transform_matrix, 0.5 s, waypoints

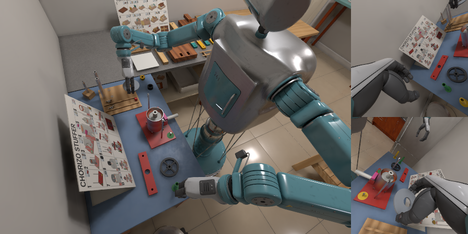R 482 -227 234, 0 -1 -100, 25 97 -1, 68, tips 16 6 124, 21 90 125, 4 89 125. L 449 329 301, 0 0 -100, -90 43 0, 35, tips 15 -22 124, 21 -72 125, 4 -72 125. Base. Camera 583 363 840, -31 -46 -83, -90 42 10
right matrix: -0.967 0.255 0.000 0.482 0.255 0.967 -0.009 -0.227 -0.002 -0.009 -1.000 0.234; gripper: 0.068; thumb: 0.016 0.006 0.124; index: 0.021 0.090 0.125; middle: 0.004 0.089 0.125
left matrix: -0.429 -0.903 0.003 0.449 -0.903 0.429 0.001 0.329 -0.002 -0.002 -1.000 0.301; gripper: 0.035; thumb: 0.015 -0.022 0.124; index: 0.021 -0.072 0.125; middle: 0.004 -0.072 0.125
base: 0.000 0.000 0.000

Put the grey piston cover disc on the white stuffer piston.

right matrix: -0.978 0.207 -0.005 0.415 0.207 0.978 -0.006 -0.098 0.004 -0.007 -1.000 0.222; gripper: 0.053; thumb: 0.017 0.032 0.121; index: 0.021 0.074 0.125; middle: 0.004 0.078 0.124
left matrix: -0.429 -0.903 0.003 0.449 -0.903 0.429 0.001 0.329 -0.002 -0.003 -1.000 0.301; middle: 0.004 -0.071 0.125
